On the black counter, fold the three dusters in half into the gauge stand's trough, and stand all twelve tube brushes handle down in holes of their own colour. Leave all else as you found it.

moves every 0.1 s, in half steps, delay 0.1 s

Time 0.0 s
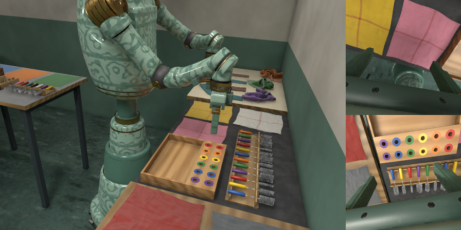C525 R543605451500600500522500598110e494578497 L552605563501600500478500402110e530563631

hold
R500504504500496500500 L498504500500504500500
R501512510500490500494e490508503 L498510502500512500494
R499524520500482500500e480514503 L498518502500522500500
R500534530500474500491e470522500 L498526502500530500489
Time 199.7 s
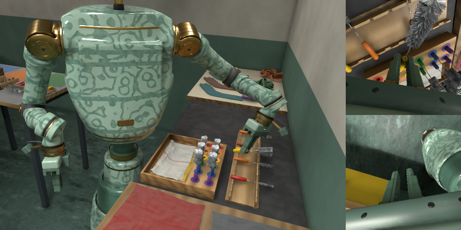C525 R413655420502599486482514597015e369613485 L575636461466593487426465442013e572586535

L503492528473522489500
L501492522473522489500
L499494518473522489500e441534521
L497496512475520491500
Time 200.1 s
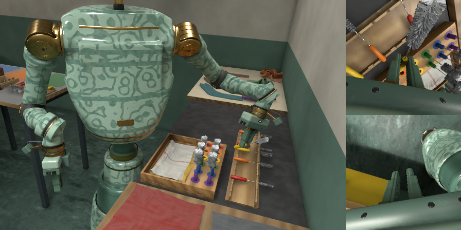C525 R413655420502599486482514597015e369613485 L576635466470592475416462460013e560591544

L492498506477520491500
L488498503477520491500
L484498501477518491500
L476498503475518491500
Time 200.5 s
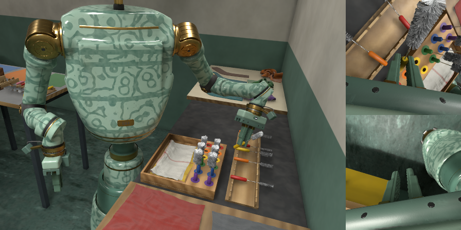C525 R413655420502599486482514597015e369613485 L574634468472588462409463483013e549598546

L468498504475520491500e436530501
L462498506475522491500
L458498506474522491500
L454498506473522489500
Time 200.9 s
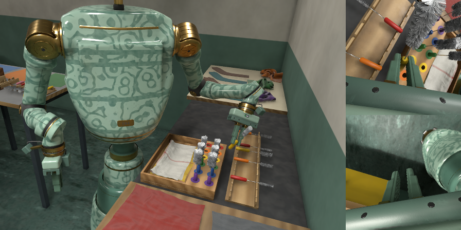C525 R413655420502599486482514597015e369613485 L567634469471582451405469503013e536603547

L452498509475522489500
L450498509475520491500
L450498509476520493500e428508496
L450498509478520493500
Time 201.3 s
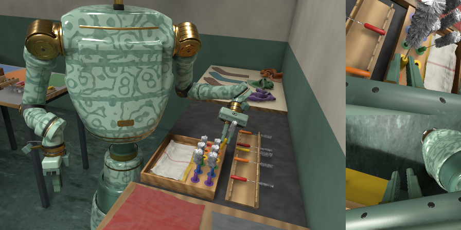C525 R413655420502599486482514597015e369613485 L558634470469575441405477521013e520606548

L452498509478520493500
L456500508480518493500
L460500508482516493500
L464500506484514493500
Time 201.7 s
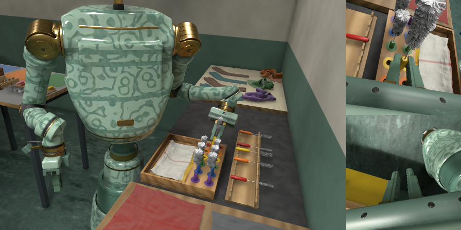C525 R413655420502599486482514597015e369613485 L548633472465567434408488537013e507606547

L472500505486512495500e463500490
L480504503488510497500e473502489
L484508499490508497500e483502491
L486516493492506498500e490500497
